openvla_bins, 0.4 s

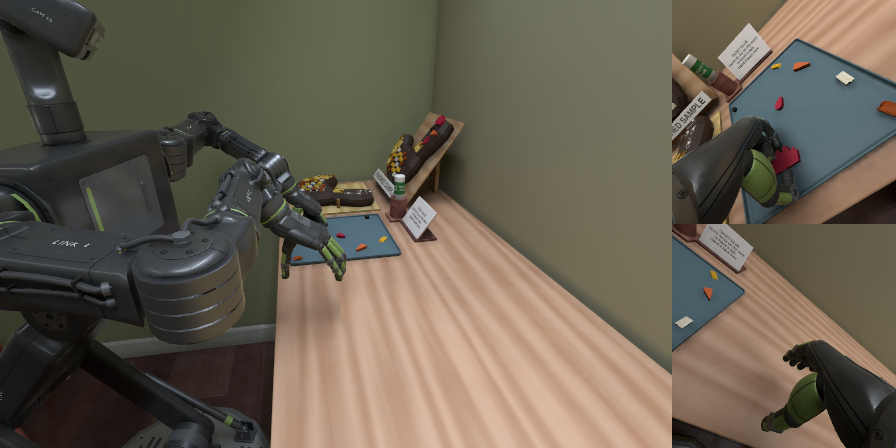R -48 93 708, 3 91 41, 100 -6 5, 88, tips 15 -5 124, 21 98 125, 4 98 126, -12 99 122, -28 99 105. L -87 32 1060, -8 91 41, -100 -5 -9, 21, tips 16 -22 107, 17 -71 106, 6 -43 74, -10 -40 66, -22 -39 59. Base. Camera 461, -4 -91 -41

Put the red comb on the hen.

128 128 128 128 128 128 234 128 128 128 128 128 128 128 128 128 128 128 128 128 128 128 128 125 126 128 128 128 56 128 126 127 128 129 129 128 128 128 128 128 128 128 128 128 128 128 128
